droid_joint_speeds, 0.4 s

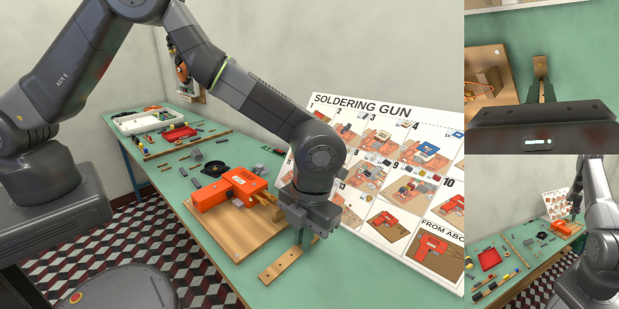R joints 45 66 58 0 56 -44, 473 -498 18, 0 0 -100, -1 -100 0, 8. Torso joints 487. Base. Camera 179 -667 402, 52 72 -47, 79 -61 -5

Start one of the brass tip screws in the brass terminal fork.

[0.00, -0.11, 0.00, 0.00, 0.11, 0.00, 1.00, 0.000, 0.000, 0.000, 0.000]
